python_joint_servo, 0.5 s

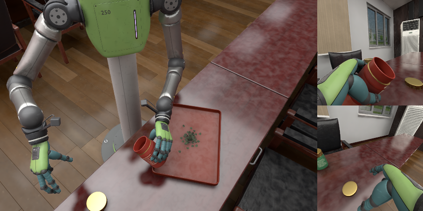R joints 15 44 -10 108 36 -68 57, 574 -324 938, 21 40 -89, 89 -45 0, 96, tips 15 -10 124, 24 103 125, 6 104 125, -10 41 66, -21 39 60. L joints 4 10 -29 101 -7 -20 54, 553 -6 873, 49 -61 -62, -83 -13 -54, 70, tips 17 -4 124, 21 -88 125, 4 -89 125, -13 -89 121, -28 -86 109. Camera 998 -115 1696, -62 20 -76, 30 95 0
right.servo_j([0.268, 0.764, -0.174, 1.888, 0.626, -1.182, 1.000])
right.gripper.move(0.096)
right.move_thumb(0.015, -0.010, 0.124)
right.move_index(0.024, 0.103, 0.125)
right.move_middle(0.006, 0.104, 0.125)
right.move_ring(-0.010, 0.041, 0.066)
right.move_little(-0.021, 0.039, 0.060)
left.servo_j([0.064, 0.177, -0.510, 1.762, -0.129, -0.343, 0.940])
left.gripper.move(0.070)
left.move_thumb(0.017, -0.004, 0.124)
left.move_index(0.021, -0.088, 0.125)
left.move_middle(0.004, -0.089, 0.125)
left.move_ring(-0.013, -0.089, 0.121)
left.move_little(-0.028, -0.086, 0.109)

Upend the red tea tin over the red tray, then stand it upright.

right.servo_j([0.267, 0.764, -0.173, 1.888, 0.627, -1.181, 0.999])
right.move_thumb(0.015, -0.010, 0.123)
right.move_little(-0.022, 0.039, 0.059)
left.servo_j([0.118, 0.000, -0.518, 1.586, 0.017, -0.315, 1.052])
left.gripper.move(0.055)
left.move_thumb(0.018, -0.048, 0.116)
left.move_index(0.020, -0.064, 0.123)
left.move_middle(0.004, -0.076, 0.124)
left.move_ring(-0.012, -0.084, 0.121)
left.move_little(-0.027, -0.084, 0.110)
